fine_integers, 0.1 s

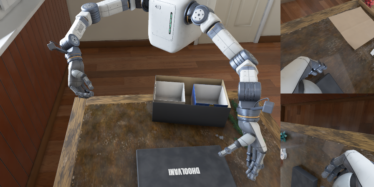R 605 38 189, -2 98 -17, 56 -13 -82, 16, tips 15 31 124, 21 62 125, 4 62 125, -12 63 122, -27 65 109. L 493 591 137, 76 -13 -64, 28 -82 50, 96, tips 15 12 123, 21 -106 124, 4 -106 125, -13 -107 122, -28 -104 102. Camera 960 618 732, -57 -51 -65, -66 75 0
60462,3798,18912,-16804,-5307,-4220,1630,1498,3107,12403,2116,6232,12540,421,6242,12549,-1211,6308,12195,-2722,6500,10916,49270,59106,13657,24691,6747,10830,9600,1505,1199,12309,2111,-10567,12423,398,-10620,12530,-1256,-10691,12154,-2816,-10436,10223

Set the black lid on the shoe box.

60982,3701,18821,-16797,-5195,-4414,1605,1552,3151,12410,2146,6160,12543,341,6290,12549,-1208,6263,12151,-2713,6499,10918,49259,59105,13657,24692,6738,10828,9600,1503,1198,12309,2112,-10565,12424,398,-10619,12530,-1256,-10691,12154,-2817,-10436,10223
